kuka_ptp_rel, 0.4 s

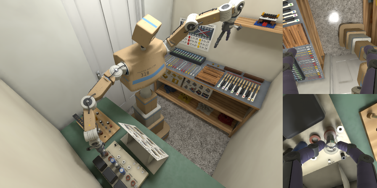R joints 58 75 -83 58 -66 6 -86, 264 -642 150, -3 1 -100, -94 35 3, 21, tips 0 -17 144, 0 21 146. L joints 147 2 146 44 -45 113 -163, 388 438 696, 0 0 -100, 0 -100 0, 126, tips 0 75 146, 0 -74 147. Torso joints 676. Base. Camera 796 -578 1227, -56 37 -74, 61 79 -7

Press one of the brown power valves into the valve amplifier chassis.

R: PTP_REL {A1 0.84, A2 0.88, A3 0.43, A4 1.47, A5 -1.18, A6 -0.62, A7 0.41}
R: GRIP(17.2)
R: SET_thumb({thumb_x 0.0, thumb_y -37.5, thumb_z 21.9})
R: SET_index({index_x 0.0, index_y 52.2, index_z 38.3})
L: PTP_REL {A1 0.00, A2 0.06, A3 -0.03, A4 -0.04, A5 0.05, A6 0.01, A7 0.00}
